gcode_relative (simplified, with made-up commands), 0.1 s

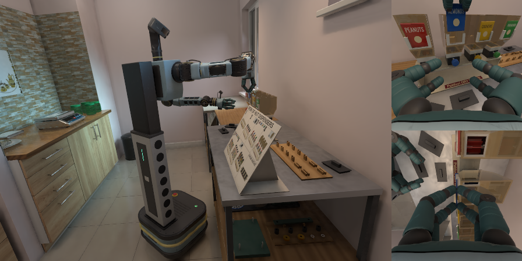R 523 -363 295, 2 -3 -100, 69 -73 4, 0, tips 19 -7 131, 19 7 131, -19 7 130, -19 -7 130. L 480 -276 196, 42 -90 -14, -91 -42 0, 48, tips 19 32 115, 19 -32 115, -19 -32 115, -19 32 115. Base. Camera -777 -1083 494, 68 67 -30, 68 -73 -9

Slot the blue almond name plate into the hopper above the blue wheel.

T1 G91 G1 X-0.1 Y-0.4 Z-0.3 A0.0 B0.0 C0.0 S0.3
T2 G91 G1 X0.0 Y0.0 Z0.0 A0.0 B0.0 C0.0 S47.4
